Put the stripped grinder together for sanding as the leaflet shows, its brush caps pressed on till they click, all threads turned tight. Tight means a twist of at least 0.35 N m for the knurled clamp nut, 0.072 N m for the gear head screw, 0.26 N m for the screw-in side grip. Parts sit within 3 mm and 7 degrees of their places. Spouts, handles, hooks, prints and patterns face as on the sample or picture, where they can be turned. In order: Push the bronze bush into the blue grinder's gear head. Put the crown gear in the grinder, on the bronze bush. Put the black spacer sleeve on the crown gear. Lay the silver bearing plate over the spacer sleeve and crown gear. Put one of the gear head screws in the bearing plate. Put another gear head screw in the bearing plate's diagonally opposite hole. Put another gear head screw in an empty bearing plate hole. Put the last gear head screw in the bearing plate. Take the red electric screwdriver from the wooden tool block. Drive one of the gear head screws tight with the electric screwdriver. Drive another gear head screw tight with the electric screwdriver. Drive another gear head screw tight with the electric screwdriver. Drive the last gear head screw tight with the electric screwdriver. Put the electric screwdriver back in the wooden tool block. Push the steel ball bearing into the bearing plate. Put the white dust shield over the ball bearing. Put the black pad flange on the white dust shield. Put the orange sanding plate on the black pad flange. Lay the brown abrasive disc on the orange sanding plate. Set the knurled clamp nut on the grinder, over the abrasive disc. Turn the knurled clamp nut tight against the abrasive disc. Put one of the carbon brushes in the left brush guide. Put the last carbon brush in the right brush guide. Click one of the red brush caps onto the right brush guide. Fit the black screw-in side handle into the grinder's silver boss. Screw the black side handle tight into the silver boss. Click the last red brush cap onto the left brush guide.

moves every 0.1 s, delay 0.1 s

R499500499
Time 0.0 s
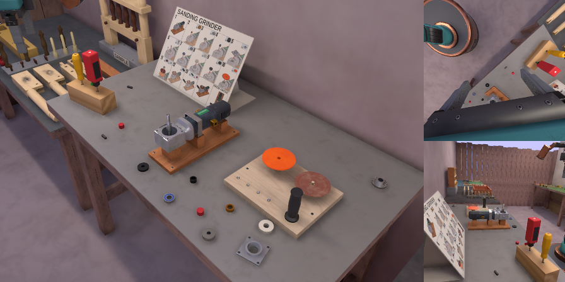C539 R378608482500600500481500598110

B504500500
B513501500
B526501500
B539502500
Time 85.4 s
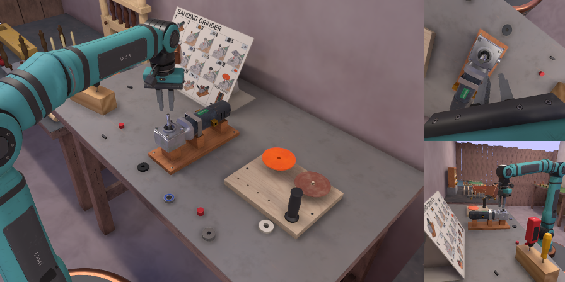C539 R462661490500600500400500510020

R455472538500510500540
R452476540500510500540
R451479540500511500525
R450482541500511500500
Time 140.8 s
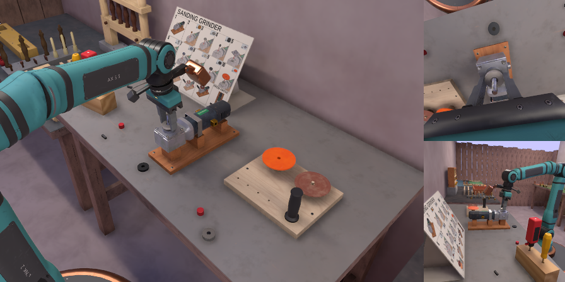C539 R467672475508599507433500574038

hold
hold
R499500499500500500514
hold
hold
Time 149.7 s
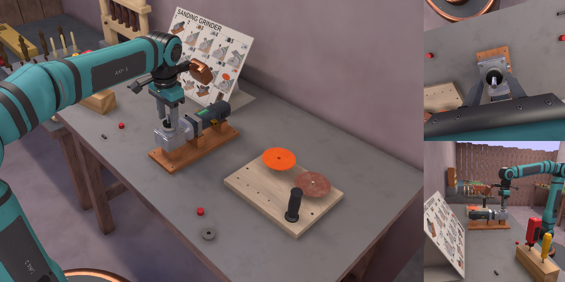C539 R467665475500600500433500574050

R524472495500498500500
R539476492500495500540
R554480489500493500540
R561483487500493500540
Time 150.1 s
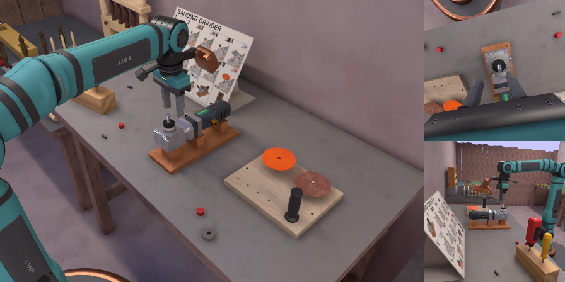C539 R476656474500600500431500572065

R565487486500493500535
R566490486500493499500
R567494485500492499500
R567497485500492499500
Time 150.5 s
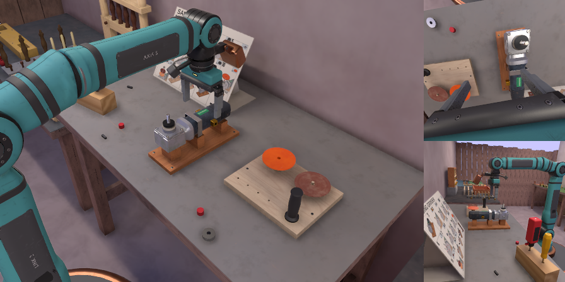C539 R498652469499600501425499566110

R567501485500492499500
R566506486500492499500
R565512486499492499500
R564518487499492500500
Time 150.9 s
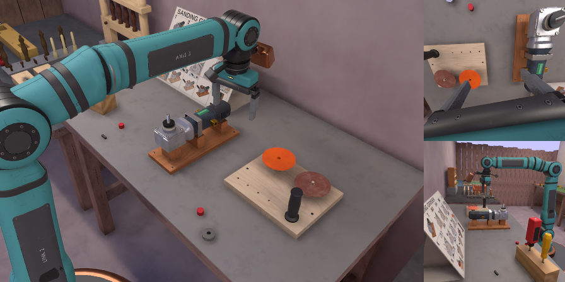C539 R517652465500600501420499560110

R560527487500493500500
R555536488500493500500
R546546489500493499500
R537553492500492499500
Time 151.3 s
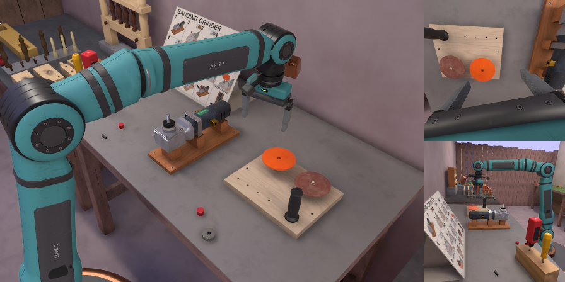C539 R538660461499600500415499552110

R525560494500493499500
R516563496500493499500
R507556498
R502546499
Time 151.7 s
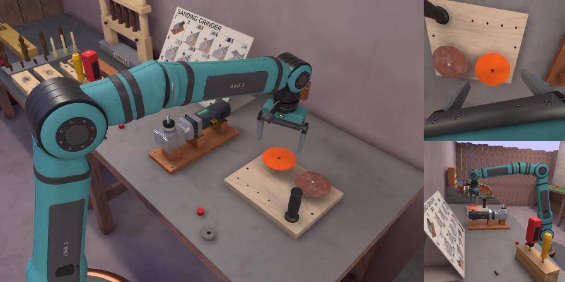C539 R549682459500600500410500544110

R499528499
R499513499
hold
hold
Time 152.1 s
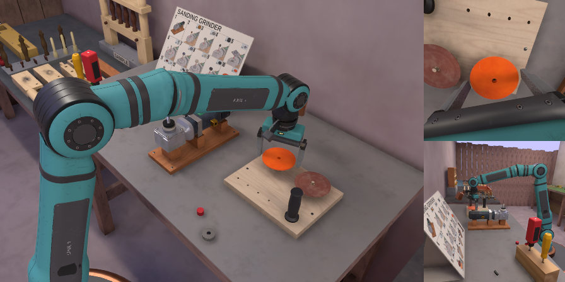C539 R549691459500600500410500543110

hold
R499500500500500500484
hold
hold
hold
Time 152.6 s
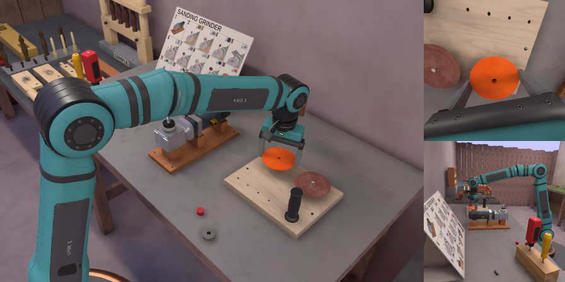C539 R549691459500600500410500543098

R499493499
R499480499500500500495
R495464500500501500500
R488450502500503500500
R476445504500505500500
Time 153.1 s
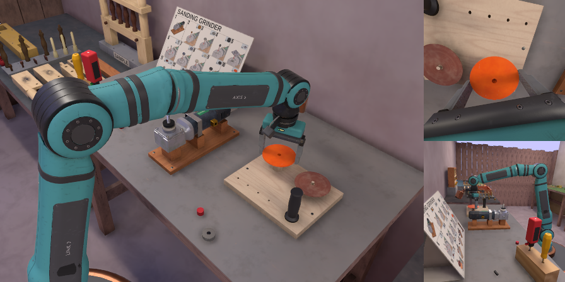C539 R549684459500600500410500544098

R464447506500507500500
R453454508500508500500
R445461509500508500500
R441468511500508500500
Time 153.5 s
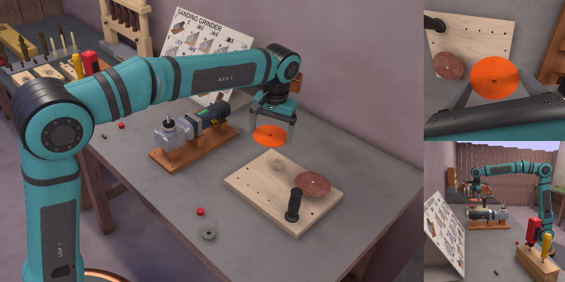C539 R537667461500600500414500551098

R438474511500508500500
R436478512500508501500
R435481512501508501500
R434484512501508501500
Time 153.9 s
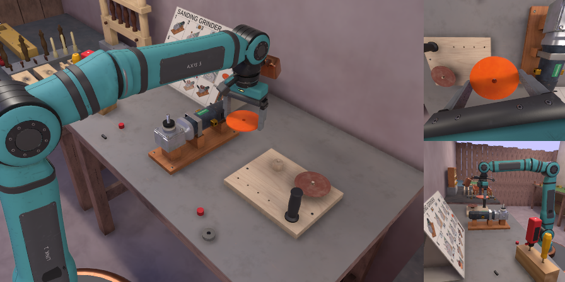C539 R516658465500600500419501558098

R433487512501508500500
R432489512500508500500
R432492512500508500500
R433495512500508501500
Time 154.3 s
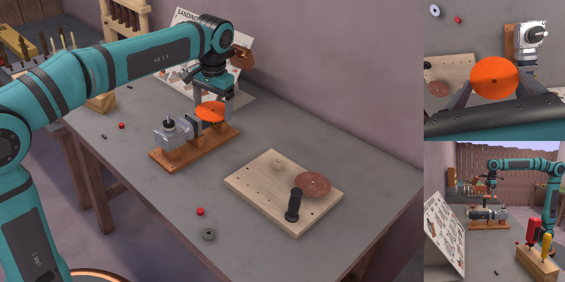C539 R494654470501600500425501566098

R433498512500508501500
R440502511500507501500
R451508509501506500500
R467509506501504500500
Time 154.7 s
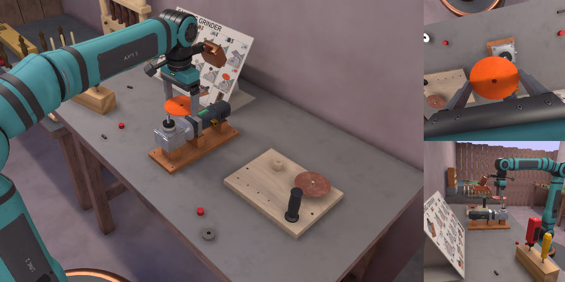C539 R473654474500600500431501572098

R482507503
R492503501500501501500
hold
hold
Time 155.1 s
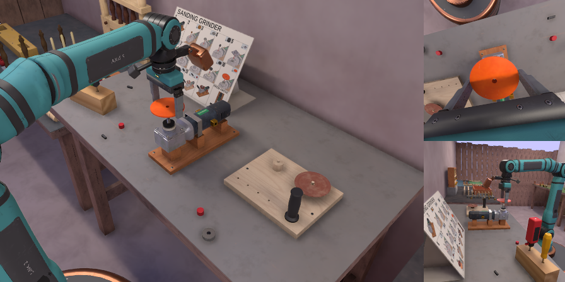C539 R467656475500600500433500574098

hold
R500505500
R500511500
R500518500
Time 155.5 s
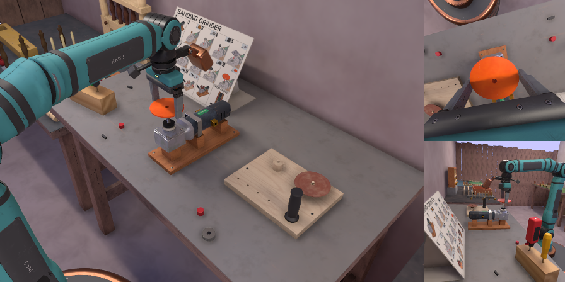C539 R467657475500600500433500574098

R499521499
R499521499
R499519499
R499513500
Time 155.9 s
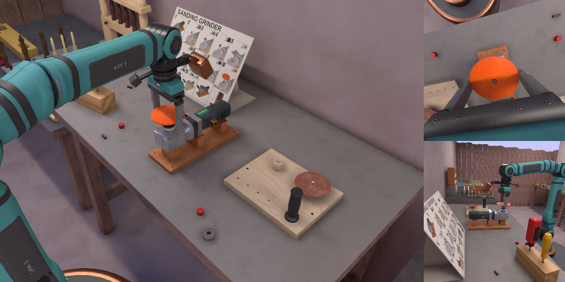C539 R467664475500600500433500574098

hold
hold
R499500499
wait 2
R499500499500500500512
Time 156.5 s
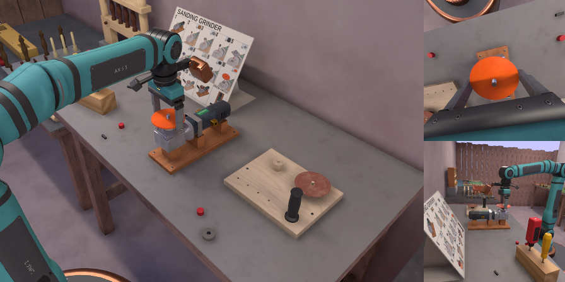C539 R467666475500600500433500574098

hold
hold
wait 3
R500490499
R503480498
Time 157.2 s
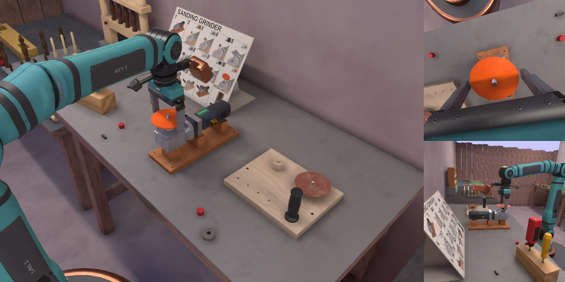C539 R467666475500600500433500574110

R514476494
R527479489
R544484483
R556485478
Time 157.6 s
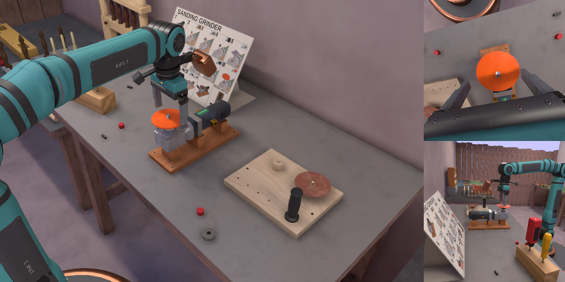C539 R471660474500600500433500574110

R563488475
R565489474
R566491473
R567493473
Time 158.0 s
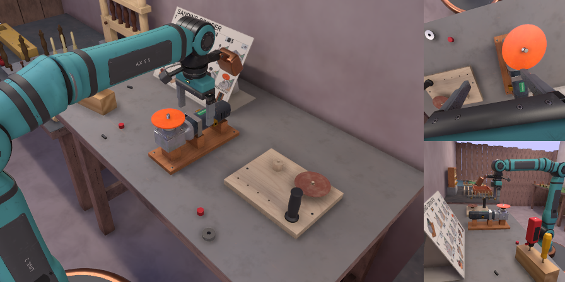C539 R490655466499600500433499574110

R568495473
R568498473
R567500473
R567503473
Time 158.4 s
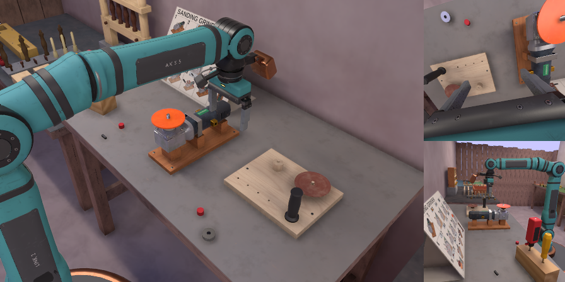C539 R513653458499600500433499574110

R567506473
R567510474
R566514474
R564519475
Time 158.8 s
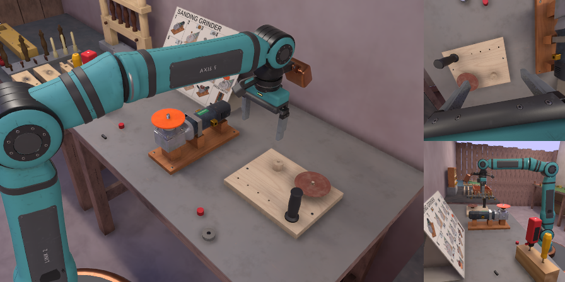C539 R536655449499600500433499574110

R562525475
R559532477
R552542479
R544551482
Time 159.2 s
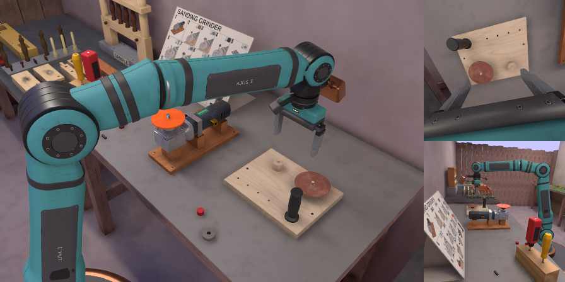C539 R559664440499600500433499574110

R531559487
R520563491
R510559496
R504548498
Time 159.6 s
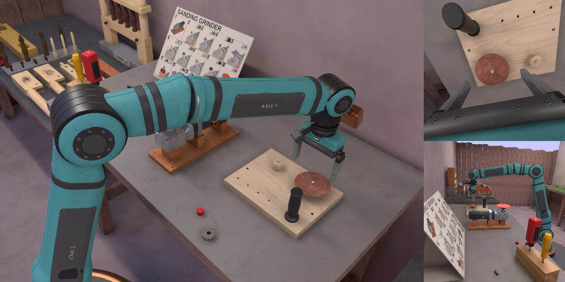C539 R569681436499600500433499574110

R500531499
hold
hold
hold
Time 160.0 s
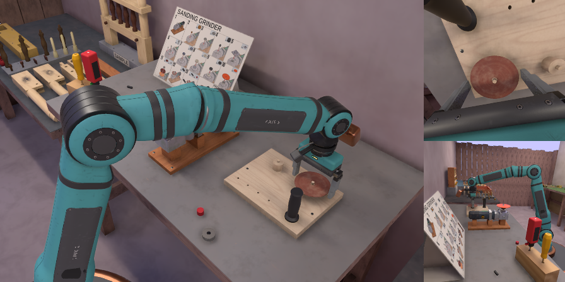C539 R570694435500600500433500574110

hold
R499499500500500500489
hold
hold
hold
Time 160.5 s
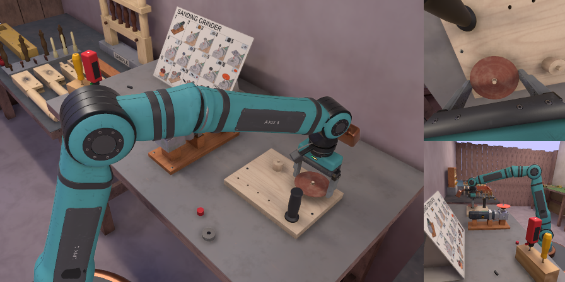C539 R570694435500600500433500574101

R500493499
R500480499
R495465501
R486452505
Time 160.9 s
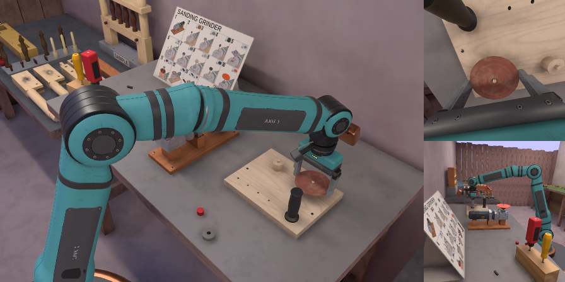C539 R570691435500600500433500574101

R473448510
R461451514
R451458518
R444466520
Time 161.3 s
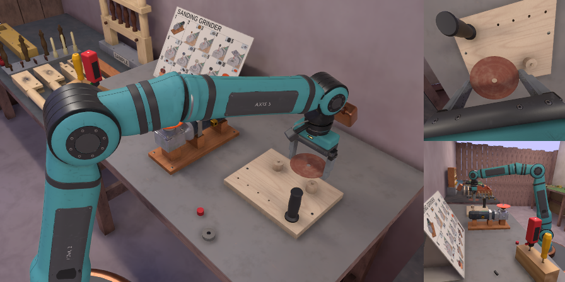C539 R564676438500600500433500574101

R440472522
R438475523
R437479523
R437482523
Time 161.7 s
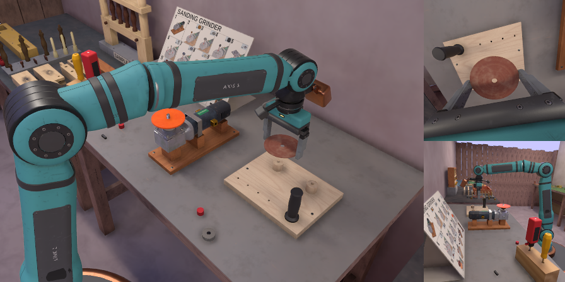C539 R545666445500600500433500574101

R436485523
R435486524
R435488524
R435490524
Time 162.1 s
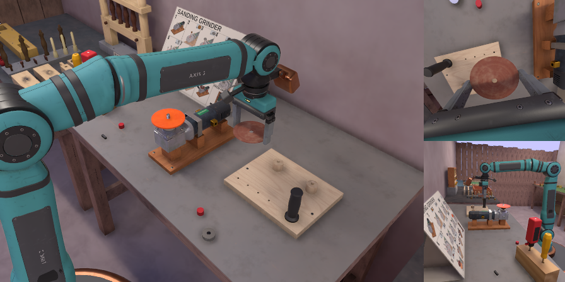C539 R523660454500600500433500574101

R435492524
R435493524
R434495524
R434496524
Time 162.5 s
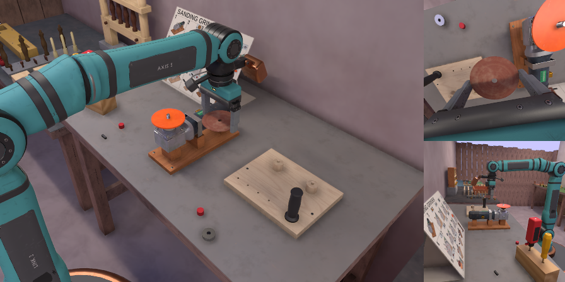C539 R502658462500600500433500574101

R434498524
R435500524
R441504522
R452508517
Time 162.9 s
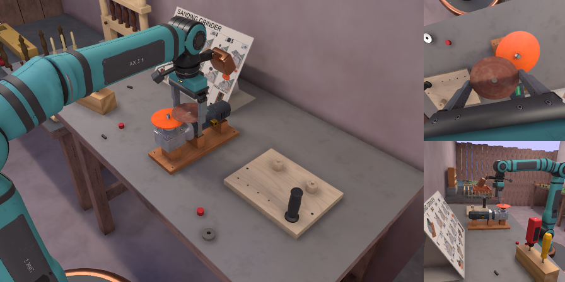C539 R480657470500600500433501574101

R467509512
R482506506
hold
hold
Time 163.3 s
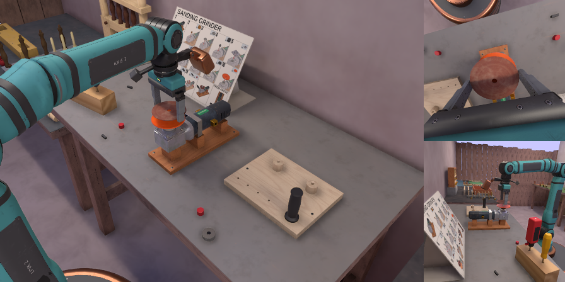C539 R467659475500600500433500574101

R499500500
hold
R500501500
R499505500
R499509499
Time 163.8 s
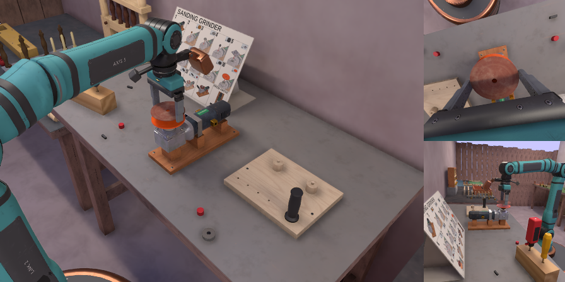C539 R467660475500600500433500574101

R499511499
R499511499
R499510499
R499510499
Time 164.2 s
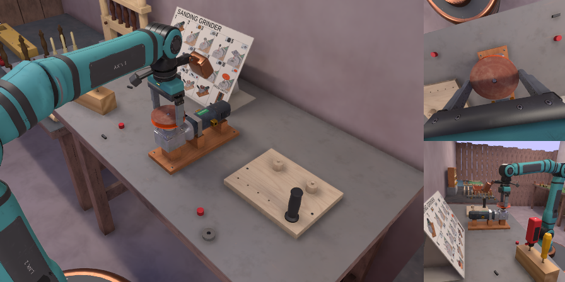C539 R467663475500600500433500574101

R499507500
hold
hold
R500500499
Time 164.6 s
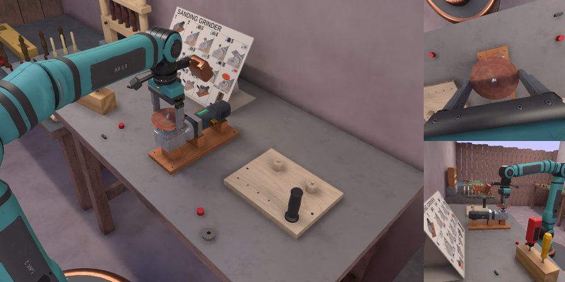C539 R467665475500600500433500574101

hold
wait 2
R499500499500500500509
hold
hold
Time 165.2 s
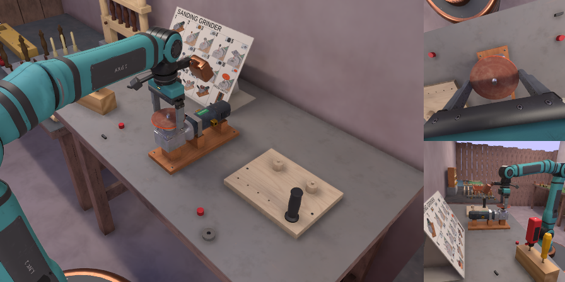C539 R467665475500600500433500574110

hold
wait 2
R499486500
R500472498500498499500
R503459490500488499500
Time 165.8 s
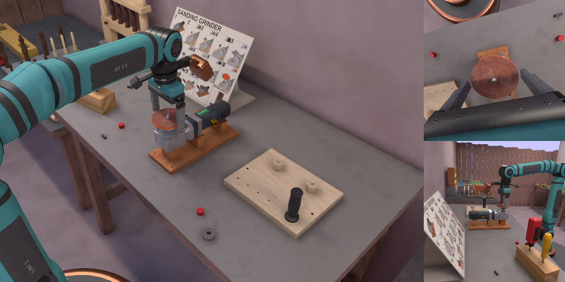C539 R467663475500600500433500574110

R507455478500476500500
R514462463500465500500
R519473450500459500460
R522488441500456500460
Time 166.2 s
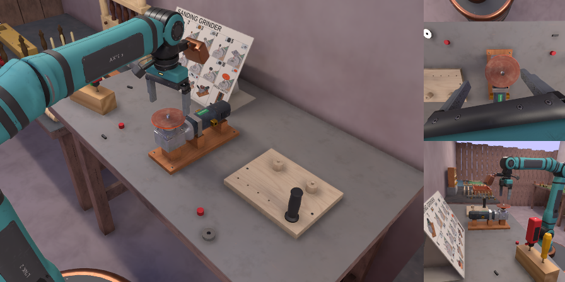C539 R471649465500600500412500547097

R523500437500455500460
R524509437500454500477
R524515438500454500500
R524520439500454500500
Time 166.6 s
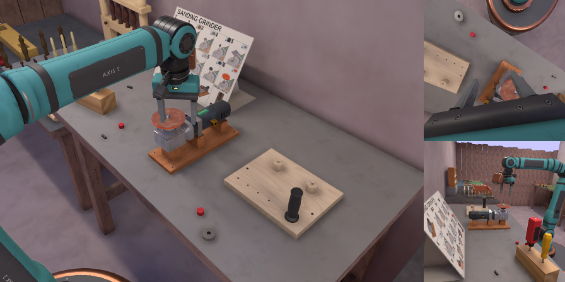C539 R479650445500600501400500496057

R523525440499455499500
R522529442499455499500
R522533443499455499500
R521537446499454500500
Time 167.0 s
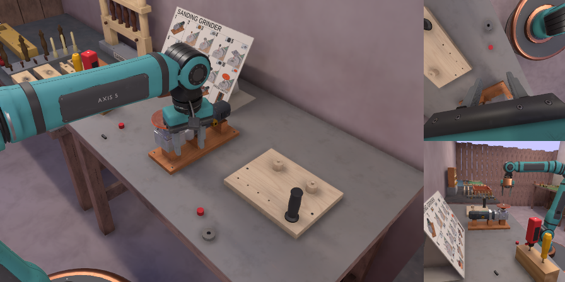C539 R486658427500600501412500452053

R520540448499454500500
R519545452499455500500
R517549455499455499500
R515554461499455499500
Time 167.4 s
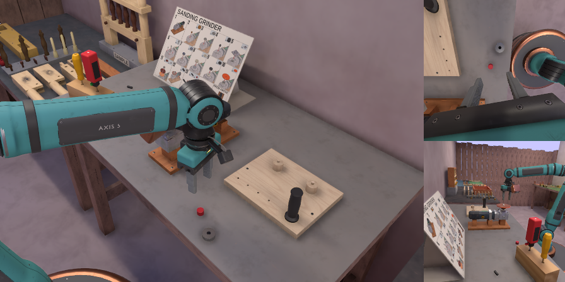C539 R493671410500600501449500414053

R512557468499456499500
R508553478499461500500
R505545487499469500500
R502529494499481500500
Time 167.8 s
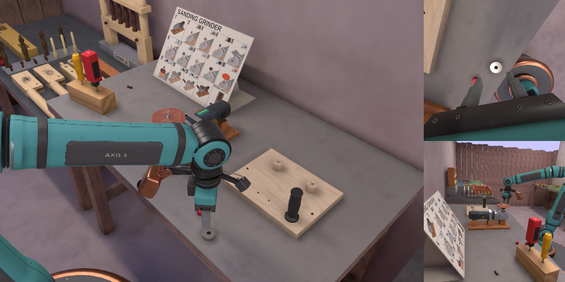C539 R497691400500600501500501400053

hold
R500505499500497500500
hold
hold
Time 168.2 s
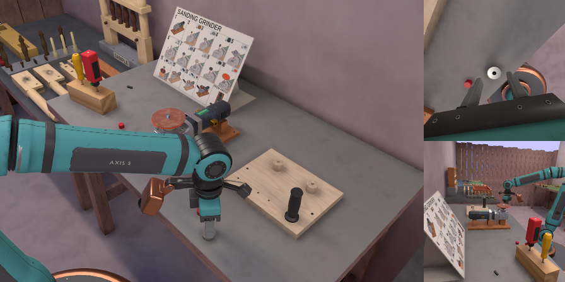C539 R497694399500600500508500400053

hold
R499510500
R499520500
R499527500
R500526500
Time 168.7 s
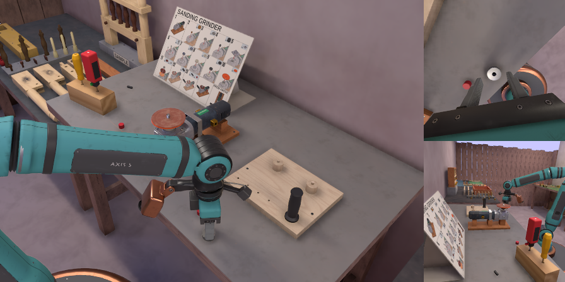C539 R497697399500600500508500400053

R500517500
hold
hold
hold
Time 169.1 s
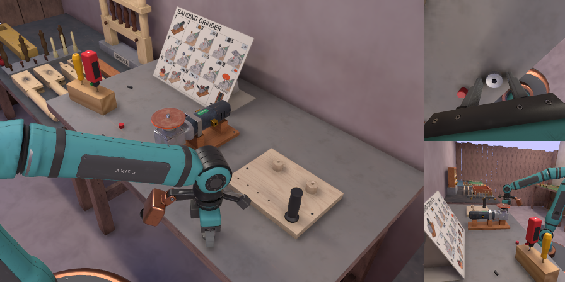C539 R497704399500600500508500400053

R499500500
hold
R499500500500500500470
hold
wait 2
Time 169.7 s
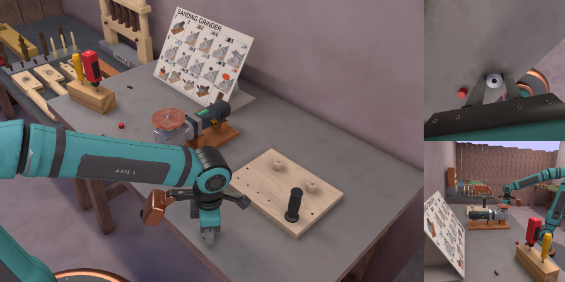C539 R497704399500600500508500400033

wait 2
R499493500
R499481500
R498465505
R494452513500499500500
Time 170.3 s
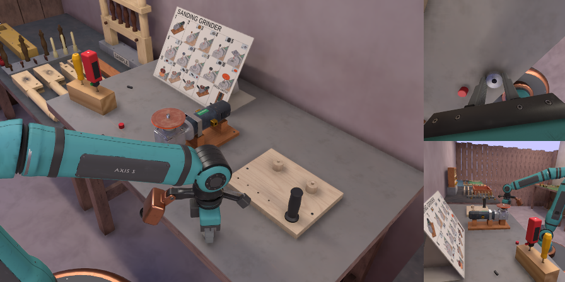C539 R497700399500600500508500400033

R490446524500498499500
R486447533500497500500
R483452542500497500500
R480457548
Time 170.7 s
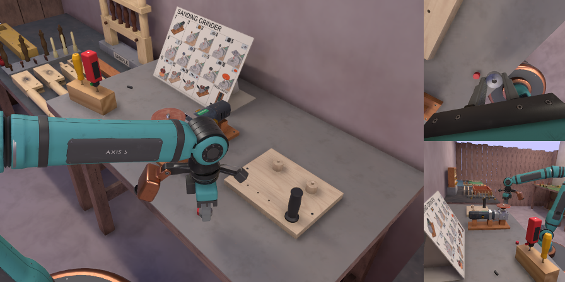C539 R494683407500600500510500400033

R478461552501498500500
R477465555501497500500
R477469557501497500500
R476472558501497500500
